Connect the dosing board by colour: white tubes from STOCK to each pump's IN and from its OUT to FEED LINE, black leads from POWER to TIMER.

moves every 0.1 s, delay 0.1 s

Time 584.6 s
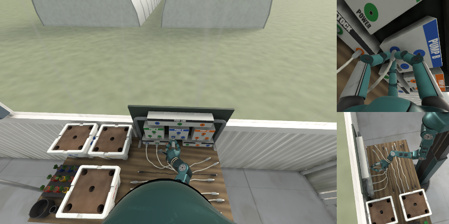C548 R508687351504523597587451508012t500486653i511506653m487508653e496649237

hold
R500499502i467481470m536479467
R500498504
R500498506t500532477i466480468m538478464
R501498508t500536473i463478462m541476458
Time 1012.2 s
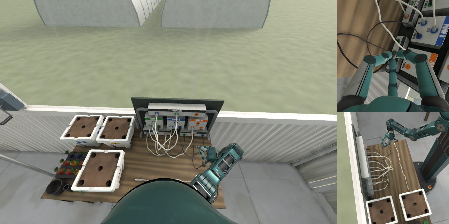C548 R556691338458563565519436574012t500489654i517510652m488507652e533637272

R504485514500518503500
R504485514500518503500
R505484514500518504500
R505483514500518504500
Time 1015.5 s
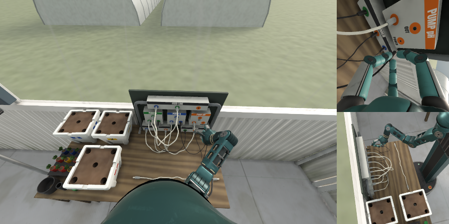C548 R564671363510561579578446531012t500489654i517510652m488507652e527638274

R501512524
R500507516500501500500
R500502509
R500500505
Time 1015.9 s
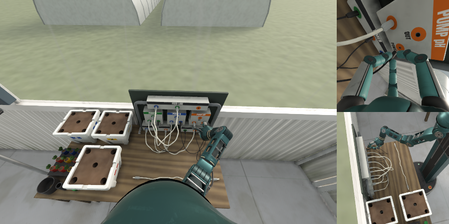C548 R564676372511561579579446530012t500489654i517510652m488507652e529634280

R500500502
hold
hold
hold
R501499501501498499500
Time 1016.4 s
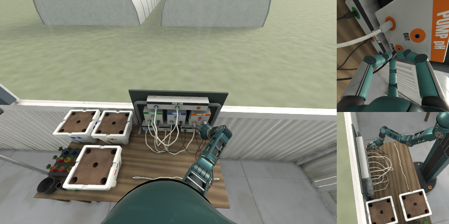C548 R564676373511561579579446530012t500489654i517510652m488507652e530634282

R502499502502497499500
R502499503502498500500
R500500503
R500500504
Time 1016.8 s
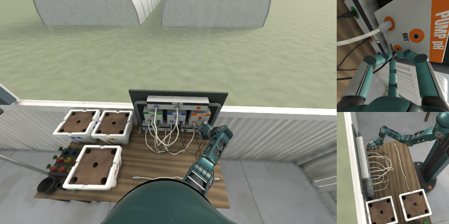C548 R564675374509559580578445531012t500489654i517510652m488507652e531633282

R500500504
R500500503
hold
hold
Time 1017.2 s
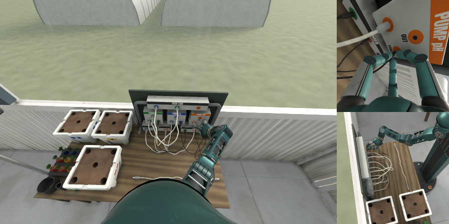C548 R564675375509559580578445531012t500489654i517510652m488507652e531632283

R500500502
hold
hold
hold
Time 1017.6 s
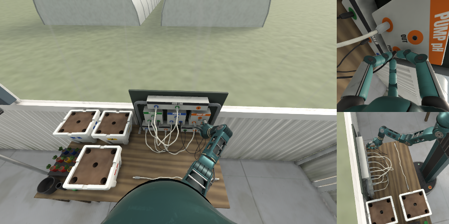C548 R564675376509559580578445531012t500489654i517510652m488507652e531632284

R500499503
R500499505
R500499506
R500500506
hold
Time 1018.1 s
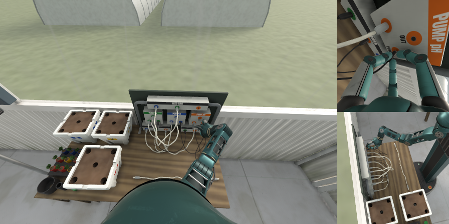C548 R564675377509559580578445531012t500489654i517510652m488507652e532631285

hold
hold
R500501502t500504498m507496496
R500502499502499500500t500499500m501500500
R500505499508499500500i501501500m499500500
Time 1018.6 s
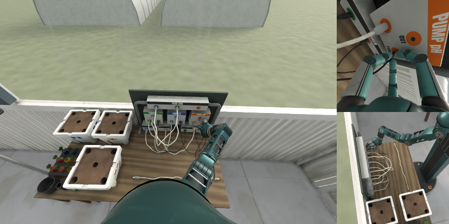C548 R564675377509559581577445531013t500489654i517510652m488507652e532631285

R500507499514500500500t500499500i502501500m498501500
R501507499517500500500t500498500i503502500m498501500
R501508499518500500500t500497500i503502500m497502500
R501509499518500500500t500490499i504502500m494503501
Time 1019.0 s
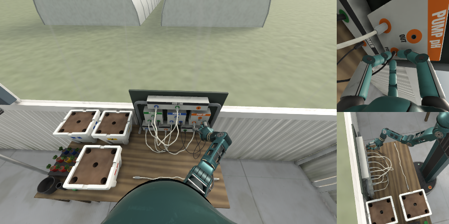C548 R565676377508540591577440520017t500487654i519511652m486508652e530635280

R501509500517500500500t500491498i502501500m493504501
R501505499510500500500t500494498i500500501m495503500
Rt500500499i498499500m499500500
Rt500502500i497498500m503498500
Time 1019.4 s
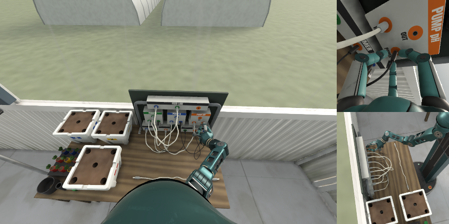C548 R565679376508522597577437508030t500478652i521512653m480512652e530637276

R500500500i497498499
Ri497499500
hold
Rt500503500m502499500
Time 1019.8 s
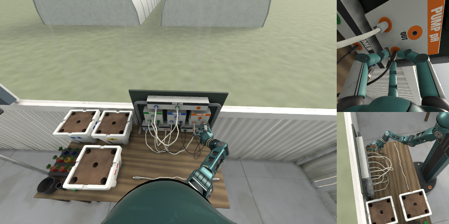C548 R565679376508522597577437508024t500480652i518510652m483510652e530636276

Rt500505500i496498500m504498500
Rt500505500i496497500
Rt500505500i496497500m504498500
Rt500505500i495497500m504498500
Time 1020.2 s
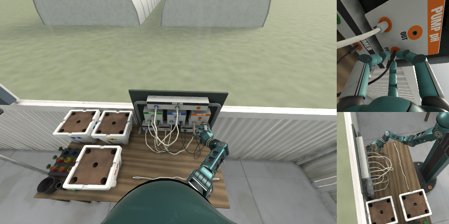C548 R565679376508522597577437508015t500485652i514508653m486508652e530636276

Rt500505500i495497500m504498500
Rt500500499i499500500m504497500
Rt500515491i480489487m519489487
Rt500530479i464479467m536479467
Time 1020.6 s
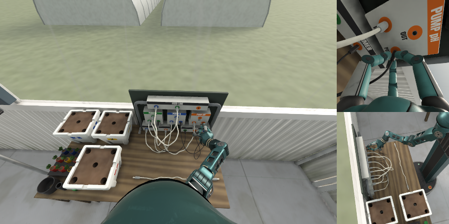C548 R565679376508522597577437508011t500487653i512507653m488507653e530637276

Rt500535473i459476457m540477457
Rt500530479i464479466m534480467
R500499501500500500500t500528480i466480469m533481469
R500498504t500531477i462478463m536479464
